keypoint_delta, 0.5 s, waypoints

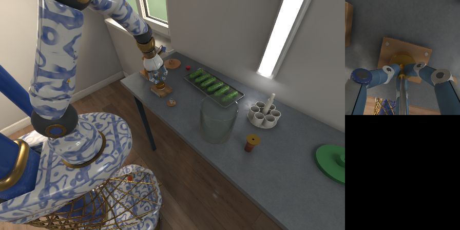R -113 498 686, 10 99 14, 44 8 -90, 7, tips 0 -12 145, 10 5 145, -10 5 145. Base. Camera 572, -6 75 66, 100 9 0

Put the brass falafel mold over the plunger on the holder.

R500508499502500495497499507t501508495i490493493m509494495 B500500500
